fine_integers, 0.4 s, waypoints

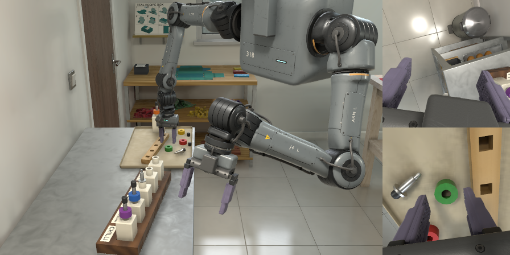R 90 -607 909, 0 0 -100, 70 -72 0, 48. L 489 220 1142, 33 1 -94, 50 -85 17, 94. Camera 967 874 1640, -52 -77 -36, -82 57 -1
8996,-60742,90926,29088,11828,44,4809,48933,21954,114198,29029,8287,4981,9400

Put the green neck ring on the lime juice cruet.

8763,-60976,90122,29025,11875,-39,4809,48969,21984,114233,29029,8282,4989,9400
